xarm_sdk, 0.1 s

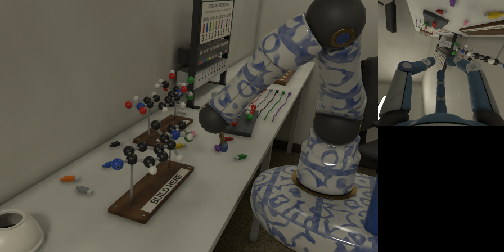R 380 -67 954, 26 -93 -27, 96 20 21, 26, tips 0 -21 146, 18 11 147, -19 10 147. Base. Camera 75 928 1306, 34 -87 -36, -92 -39 7
arm.set_servo_cartesian([380.3, -67.3, 954.3, 141.1, 70.0, 64.7])
arm.set_gripper_position(158)
arm.move_thumb(0.0, -21.4, 146.5)
arm.move_index(18.2, 10.7, 146.7)
arm.move_middle(-18.6, 10.3, 146.7)
base.move(0.0, 0.0, 0.0)

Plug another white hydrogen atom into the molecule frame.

arm.set_servo_cartesian([395.4, -118.9, 949.1, 136.2, 63.8, 54.2])
arm.move_thumb(0.0, -20.9, 146.5)
arm.move_index(18.2, 10.7, 146.8)
arm.move_middle(-18.3, 10.2, 146.3)
